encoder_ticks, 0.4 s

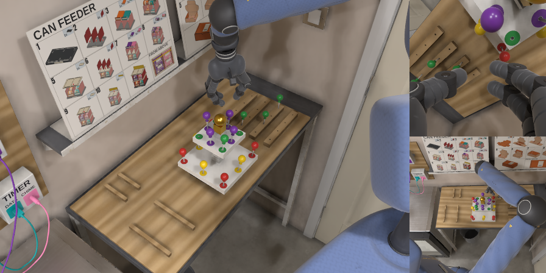R joints 130 15 -125 101 -69 26 92, 782 -62 252, 11 -15 -98, 24 96 -12, 28, tips 0 -26 176, 15 25 178, -15 25 178. Torso joints 680. Base. Camera -127 400 1091, 65 -27 -71, -38 -93 1
3532,2215,626,3195,1266,2347,3096,28,0,-26,176,15,25,178,-15,25,178,680,0,0,2048

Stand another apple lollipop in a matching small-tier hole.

3494,2234,569,3231,1290,2189,3144,29,0,-25,176,15,24,178,-15,24,178,680,0,0,2048
